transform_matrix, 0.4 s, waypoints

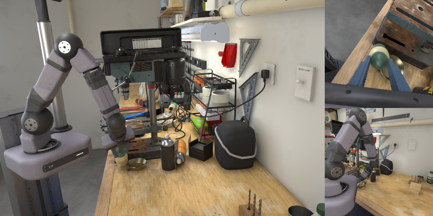R 149 298 1004, -49 44 -75, 45 87 21, 44. Camera 981 -394 1497, -61 74 -27, 78 62 -5
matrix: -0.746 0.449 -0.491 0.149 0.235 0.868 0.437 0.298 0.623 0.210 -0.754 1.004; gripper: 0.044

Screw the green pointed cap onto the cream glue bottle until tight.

matrix: -0.750 0.433 -0.500 0.140 0.211 0.873 0.439 0.304 0.627 0.223 -0.746 0.996; gripper: 0.034
